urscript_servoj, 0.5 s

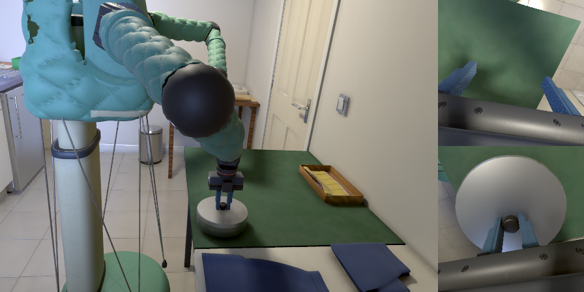R joints 75 71 -121 134 -129 63 -15, 420 -335 71, 1 0 -100, 100 0 1, 25. L joints 92 51 -121 142 -114 72 -85, 440 174 213, 0 0 -100, 0 100 0, 108. Torso joints 852. Base. Camera 226 -1238 646, 16 92 -36, 99 -14 9
servoj([1.3107, 1.2413, -2.1198, 2.3406, -2.2564, 1.0964, -0.2698]) # right
rq_move(198) # right
servoj([1.6107, 0.8962, -2.1126, 2.4857, -1.9835, 1.2487, -1.4890]) # left
rq_move(5) # left
set_torso([0.852])
set_base([0.000, 0.000, 0.0000])

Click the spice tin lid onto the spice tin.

servoj([1.3026, 1.2363, -2.1186, 2.3331, -2.2613, 1.0914, -0.2680]) # right
rq_move(255) # right
servoj([1.6100, 0.8958, -2.1128, 2.4854, -1.9843, 1.2485, -1.4886]) # left
